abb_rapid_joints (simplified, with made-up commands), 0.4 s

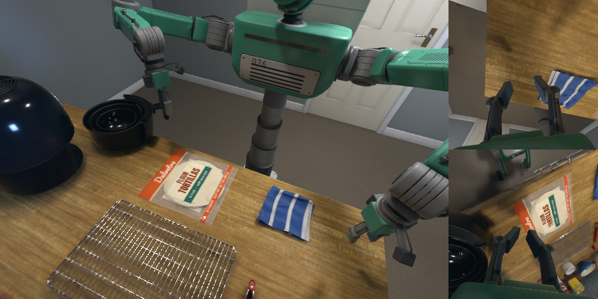R joints 113 67 76 127 -78 -73 94, 412 -285 184, 13 26 -96, 55 78 29, 15. L joints 123 39 38 88 -58 -69 -122, 546 373 120, -10 0 -100, 49 -87 -5, 41. Torso joints 387. Base. Camera 931 148 634, -67 -27 -69, -43 90 6
T_ROB_R: MoveAbsJ [112.5,67.5,76.0,127.4,-78.0,-73.2,93.5], v10, fine, tool0;
T_ROB_R: g_MoveTo 14.9;
T_ROB_L: MoveAbsJ [123.2,39.3,38.0,87.5,-57.7,-69.3,-121.6], v10, fine, tool0;
T_ROB_L: g_MoveTo 40.6;
Set_torso [387.0];
Set_base [0.0,0.0,0.0];

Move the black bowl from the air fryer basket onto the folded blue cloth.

T_ROB_R: MoveAbsJ [117.3,75.0,71.9,121.1,-78.0,-86.2,85.6], v300, fine, tool0;
T_ROB_L: MoveAbsJ [123.3,43.9,36.8,86.4,-57.9,-67.9,-125.8], v100, fine, tool0;
